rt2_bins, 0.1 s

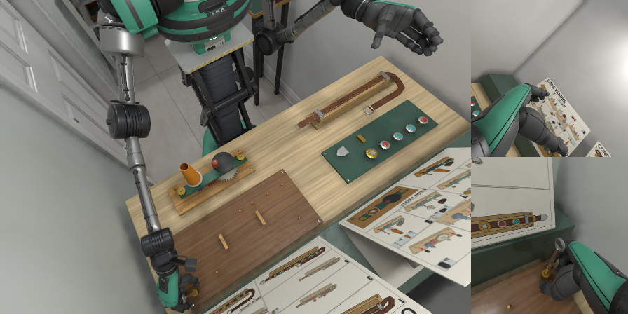R 659 -458 27, 30 25 -92, 65 -76 0, 20, tips 15 23 124, 15 71 125, 6 43 75, -10 40 66, -22 39 60. L 486 260 391, 80 -60 -5, -60 -80 -2, 96, tips 15 12 123, 21 -106 124, 4 -106 125, -13 -107 122, -28 -104 102. Base. Camera 684 -247 770, -40 14 -91, 51 86 -9

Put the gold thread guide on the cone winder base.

0 128 128 127 128 128 128 212 128 130 128 128 126 128 128 128 128 128 128 128 128 128 128 128 128 128 128 128 128 0 128 128 128 128 128 128 128 128 128 128 128 128 128 128 128 128 128 128
